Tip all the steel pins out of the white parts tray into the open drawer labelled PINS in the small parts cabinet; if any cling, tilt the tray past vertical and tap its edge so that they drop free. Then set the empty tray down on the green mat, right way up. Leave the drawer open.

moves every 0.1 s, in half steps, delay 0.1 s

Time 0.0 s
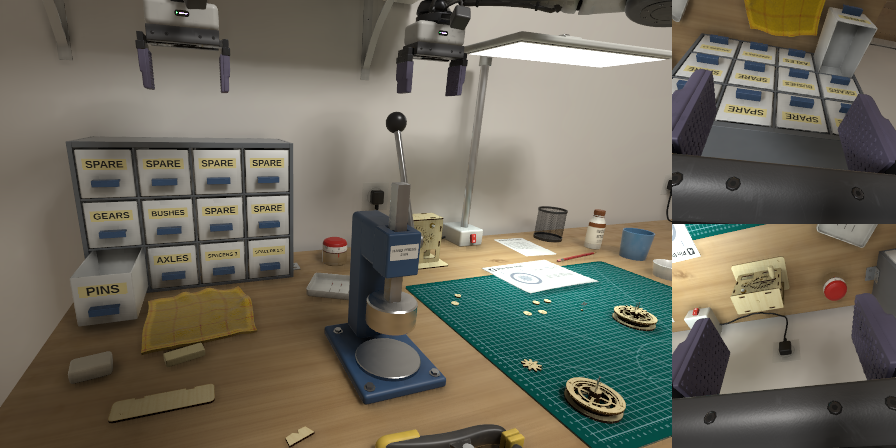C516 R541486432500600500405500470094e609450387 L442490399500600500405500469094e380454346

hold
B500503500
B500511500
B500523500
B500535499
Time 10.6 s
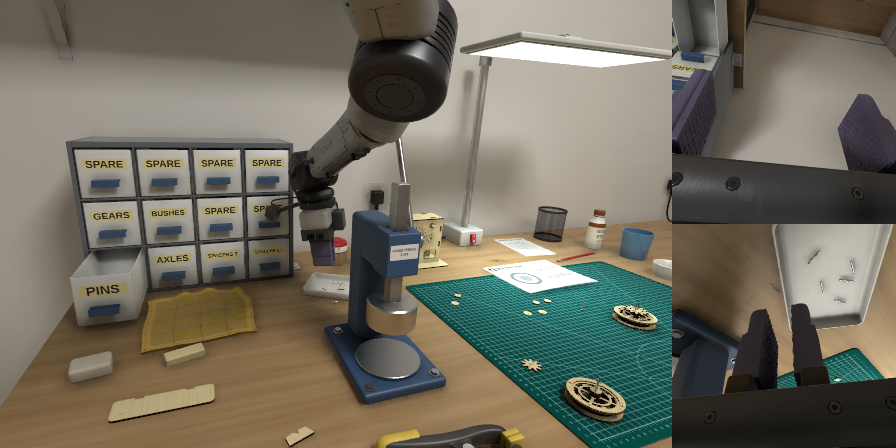C516 R495567422514599498518499598019e514483355 L365490375500600500404500470094e303454323

hold
R500502500
R494516501500502500500
R489536501500504500500
R488550502498506501500
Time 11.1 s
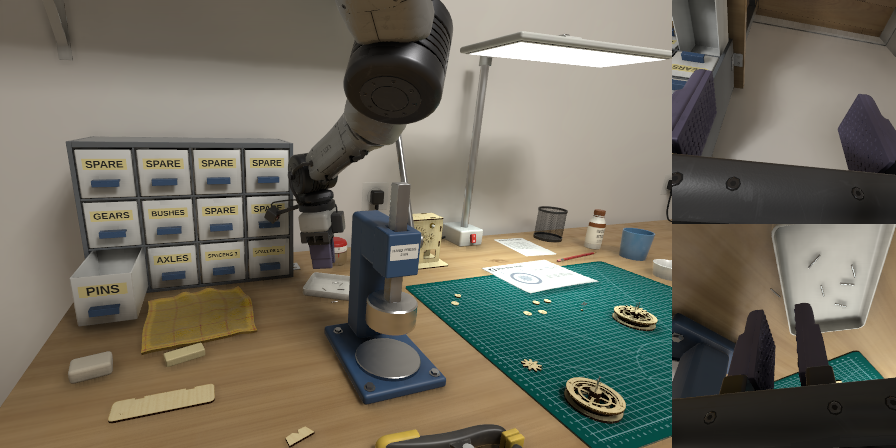C516 R494569422514599498519499598019e513483355 L365490375500600500404500470094e303454323

R491556500498506501500
R496550500
R500544500
R503532501
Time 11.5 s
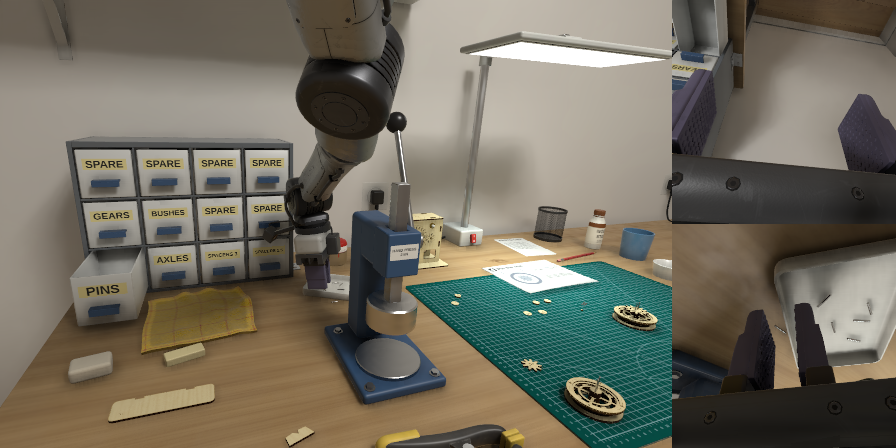C516 R493581422513599496522501597019e498488358 L365490375500600500404500470094e303454323

R503522501
R503512501
hold
hold
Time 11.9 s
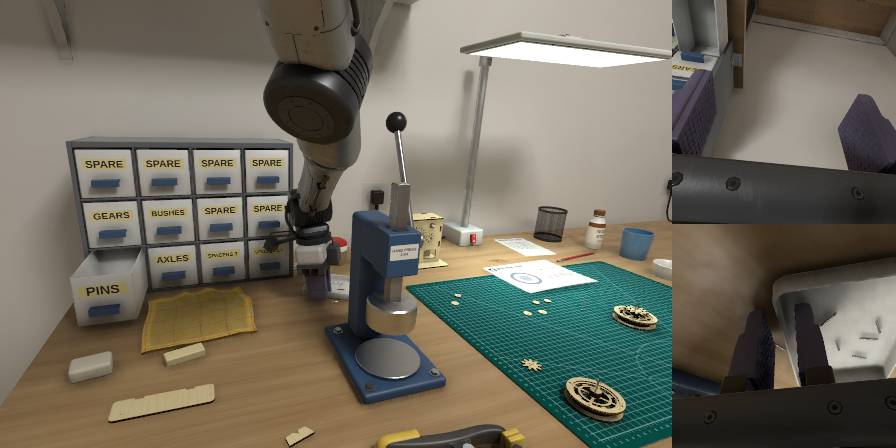C516 R493584422513599497522500597019e492489358 L365490375500600500404500470094e303454323

R500500500500502500481
hold
R500500500500500500500
hold
hold
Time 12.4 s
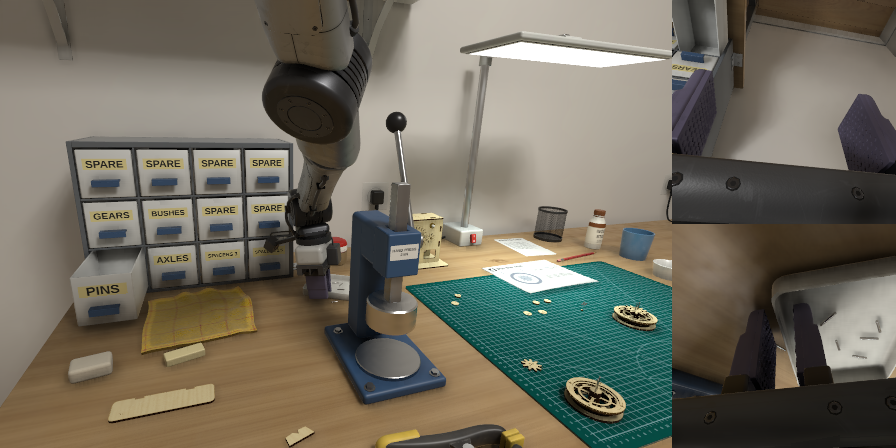C516 R493584422513599497523500597008e492489358 L365490375500600500404500470094e303454323

hold
hold
R500496500500492500500
R497492499500484500500
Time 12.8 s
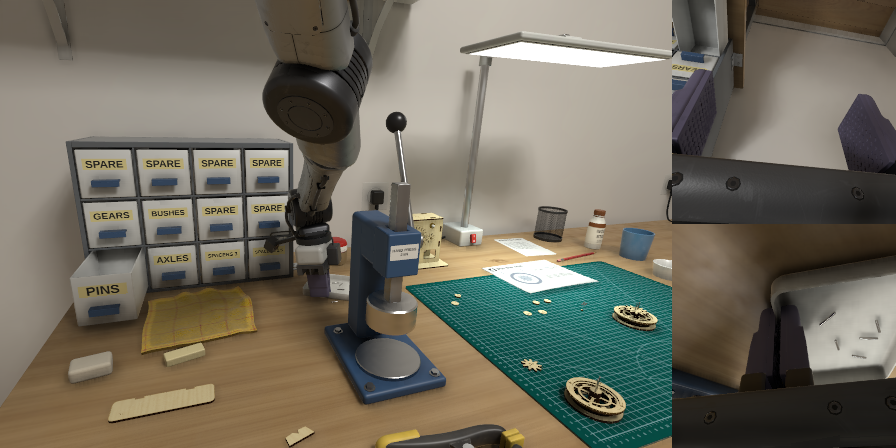C516 R493584422513599497523500597002e492489358 L365490375500600500404500470094e303454323

R496494497500476500500
R492498497500470500500
R485500497500466500500
R479500495500464500500
